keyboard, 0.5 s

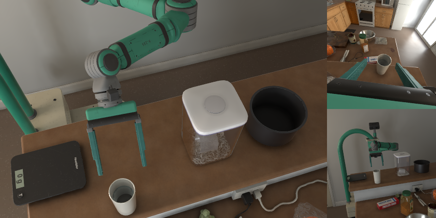R -113 843 376, 17 63 -76, -98 0 -22, 106. Camera 1011, 0 83 55, 100 0 0

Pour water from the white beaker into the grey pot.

> a9 f9 s5 e1
